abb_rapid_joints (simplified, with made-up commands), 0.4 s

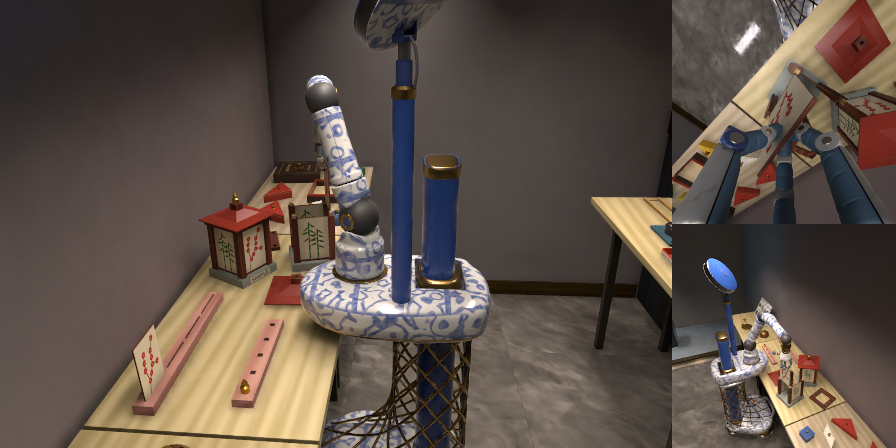R joints 34 21 -48 89 16 78 -100, 211 -420 354, 0 1 -100, 96 28 1, 0, tips 0 -9 146, 5 4 146, -6 4 145. Torso joints 579. Base. Camera -64 1435 920, 12 -91 -39, -99 -12 -3
MoveAbsJ [34.2,21.1,-47.6,89.0,16.1,77.5,-99.9], v10, fine, tool0;
g_MoveTo 0.0;
Set_thumb [0.0,-9.3,146.2];
Set_index [5.0,4.1,145.7];
Set_middle [-5.5,4.1,145.4];
Set_torso [578.9];
Set_base [0.0,0.0,0.0];

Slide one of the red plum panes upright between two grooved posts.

MoveAbsJ [34.3,21.3,-47.4,89.8,16.3,76.6,-100.0], v20, fine, tool0;
g_MoveTo 36.7;
Set_thumb [0.0,22.8,121.2];
Set_index [-21.0,-20.7,116.7];
Set_middle [16.5,-20.9,121.4];
